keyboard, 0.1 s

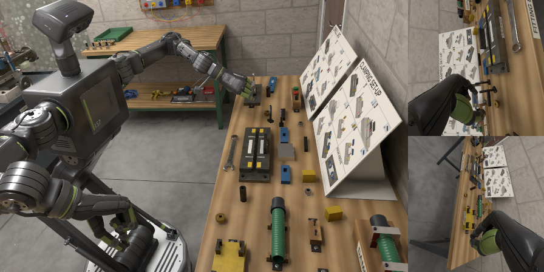R -217 502 414, 27 91 -30, 69 4 73, 0, tips 14 37 123, 19 48 125, 6 44 68, -10 41 60, -22 40 55. L 108 584 1162, 58 72 38, -55 0 83, 24, tips 15 -20 125, 15 -74 125, 7 -44 74, -10 -40 66, -21 -39 60. Base. Camera 703, -6 54 84, 99 12 0

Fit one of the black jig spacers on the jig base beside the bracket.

L> a5 f1 s23 e4 j1 x3 thumb 0 1 0
